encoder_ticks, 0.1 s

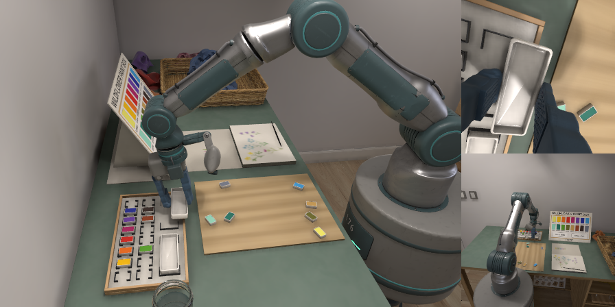R joints 8 48 81 -2 62 -95, 623 -84 58, -20 0 -98, -98 2 20, 41. Torso joints 161. Base. Camera 651 634 671, -16 -82 -55, -98 17 4
2134,2595,2970,2030,2756,963,41,161,0,0,2048

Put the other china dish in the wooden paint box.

2128,2638,2904,2033,2770,967,35,161,0,0,2048
